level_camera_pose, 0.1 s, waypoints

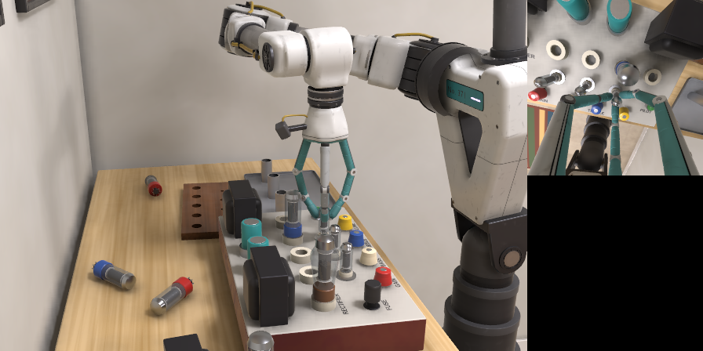R 107 452 1040, 2 100 3, 9 -3 100, 14, tips 0 -11 198, 14 8 200, -12 7 200. Base. Camera 570, 0 34 94, 100 1 0
R527613510502600503509497600014t500500500i500500500m500500500 B500500500

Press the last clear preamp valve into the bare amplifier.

R527615510502600502509497600001t500511496i478491492m522491491 B500499500
